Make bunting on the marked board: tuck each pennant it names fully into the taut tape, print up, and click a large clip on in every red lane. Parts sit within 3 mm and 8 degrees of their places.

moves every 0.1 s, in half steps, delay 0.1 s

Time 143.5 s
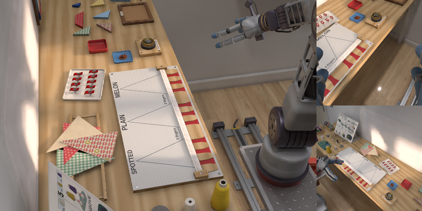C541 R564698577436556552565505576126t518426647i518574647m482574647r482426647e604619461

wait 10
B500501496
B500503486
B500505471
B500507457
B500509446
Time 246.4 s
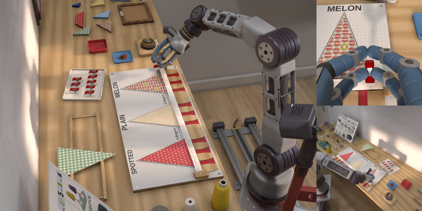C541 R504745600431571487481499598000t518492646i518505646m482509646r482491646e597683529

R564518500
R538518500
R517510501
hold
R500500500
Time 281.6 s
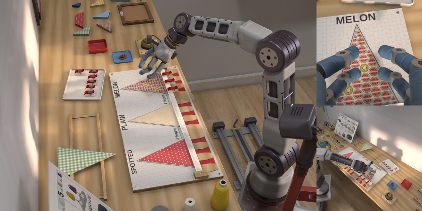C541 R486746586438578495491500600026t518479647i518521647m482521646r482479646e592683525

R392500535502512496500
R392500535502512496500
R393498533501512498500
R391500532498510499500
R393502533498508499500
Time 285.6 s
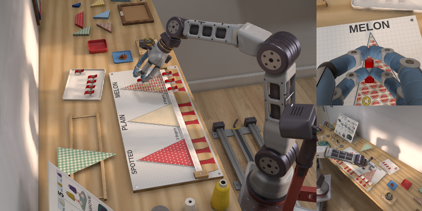C541 R486745574441581495490499599000t518494647i518506647m482509647r482491647e596682519

R598500447499492497500t500503498
R599500445498492499500
R600500448500492500500i500495498
R595506450501492498500
R586514455
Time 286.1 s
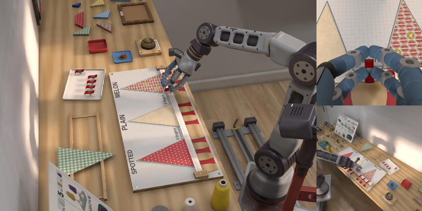C541 R513745560442581490482499598000t518494646i518506647m482508647r482491647e617681501

R563518466t500503499
R539516479
R518512491i500496498
hold
Rt500503498
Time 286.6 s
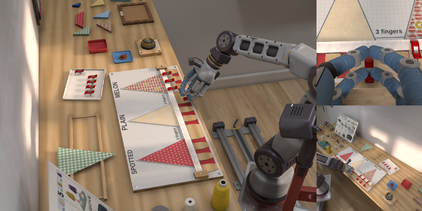C541 R528749552442581489480499598000t518493646i518506647m482508647r482491647e627683490

hold
hold
Rt500502499
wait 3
R511510501
R521520503
R521524503
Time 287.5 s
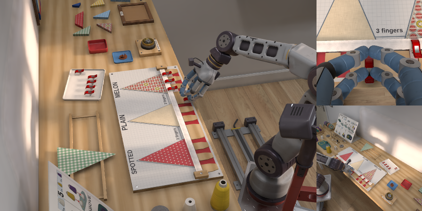C541 R529750552443581489480499598000t518493646i518506646m482508647r482491647e627683490

R513520504
R500512500
R486504498
R471504495500498500500
R460502492
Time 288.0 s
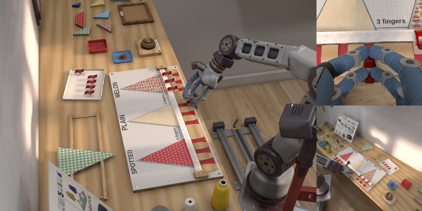C541 R531753553443581489480499598000t518493646i518506646m482509647r482491647e626683489

R456502490
R458502491
R468502493
R476502495
Rt500502499
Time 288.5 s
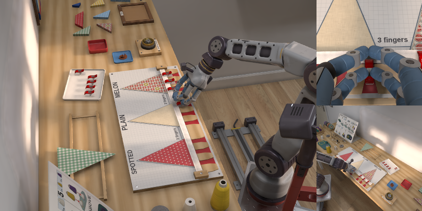C541 R521753551443581489479499598000t518493646i518506646m482509647r482491647e624682495

hold
R498502499
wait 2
Rt500501499i500498499m500495498r500505498
R500500500t500497499i500502499m500498498r500502498
R500498500t500492500i500509500m500503499r500497499
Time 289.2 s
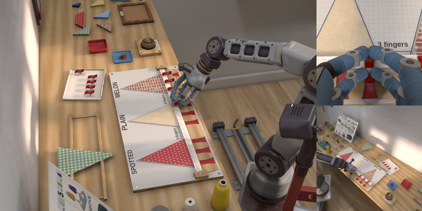C541 R519753550443581489479499598000t518492646i518506646m482509647r482491647e624682496

R500496500t500490501i500512501m500506500r500495500
R503492499t500493501i500509501m500506500r500494500
R508490502r500496501
R522494504t500500501i500501500
R532500507t500501500i500499500
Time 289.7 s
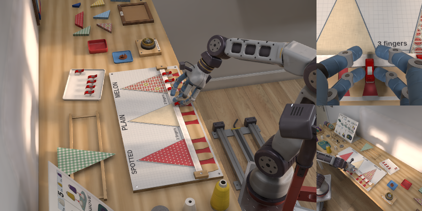C541 R521752550443581489479499598018t518483646i518517647m482514646r482485647e624682495

R531502506
R521504503t500501500r500501500
R510502503t500501500
hold
Rt500501500i500499500
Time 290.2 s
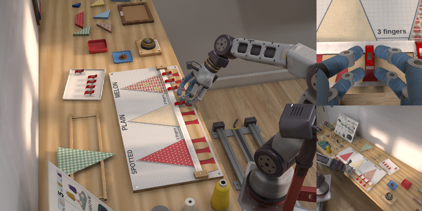C541 R526752552443581489479499598014t518485647i518515647m482515646r482486647e626683491

hold
Rt500501500i500498500m500499500r500502500
R500504500498500499500t500505500i500495500m500496500r500506500
R500510500i500495500
R500512500t500505500i500495500m500496500r500506500
R498510499t500505500i500495500m500495500r500506500
R494506499t500505500i500495500
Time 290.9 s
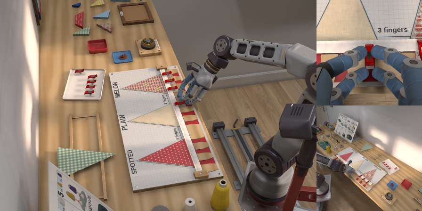C541 R526754552443581488479500598004t518491647i518510647m482511646r482492647e625683492

R490502497t500505500i500495500m500495500
R490500497m500495500
R490500497t500504498i500493497m500494498r500507497
R490500497t500504498
R490500497t500504498i500493497r500506497
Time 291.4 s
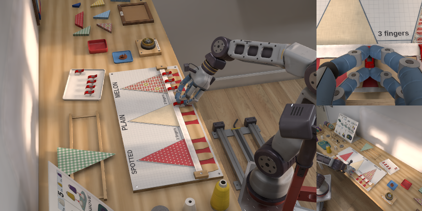C541 R524754551443581488479500598000t518494647i518507647m482507647r482494647e625682493

R487500498t500505498i500493497m500494497r500507497
R486500498m500494498
R500500500500500500500
Rt500504498m500495498r500506497
Ri500494497m500495498
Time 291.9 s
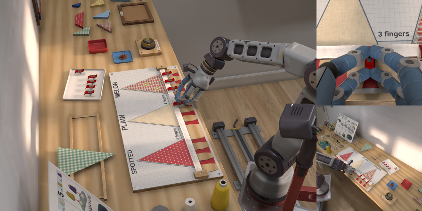C541 R524755551444582488479500598000t518494647i518506647m482507647r482495647e624682494

hold
Rr500505498
Rt500503498m500495498
hold
R504492502501500503500t500501498i500497498m500498498r500502498
R513482504t500494500i500505500m500505500r500494500
R501468512t500487500i500513500m500512500r500486500
R470456521499502502500t500486501i500515501m500513501r500485501
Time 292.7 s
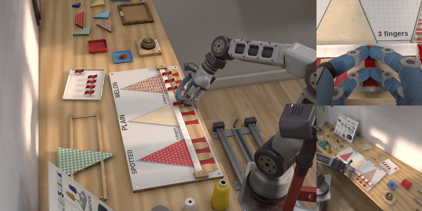C541 R525753551443581488479500598000t518493646i518507646m482508646r482494646e625683493

R435464533499502502500i500511500
R412482545500502504500t500496500
R401496550499502506500r500498500
R399498549499502506500
R398500551499504506500
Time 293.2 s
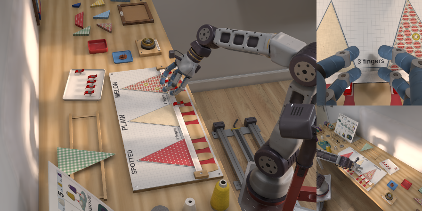C541 R505746562441580489481500598026t518479646i518521646m482521647r482479647e609680509

R396500550498504508500t500501500i500499500m500499499r500501499
R399500549498504508500
R399500549500504509500m500499500
R398500551500504509500
R398500551500504509500
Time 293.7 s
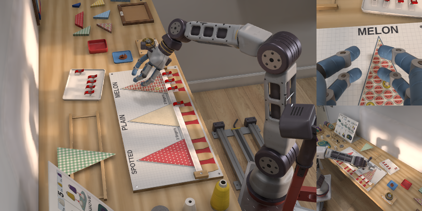C541 R480746574436576490484500599024t518480646i518520646m482520646r482480646e593683522

R399498549499504511500
R399498549499504511500
R398500551498504508500
R398500551499504506500
R399500549501502507500
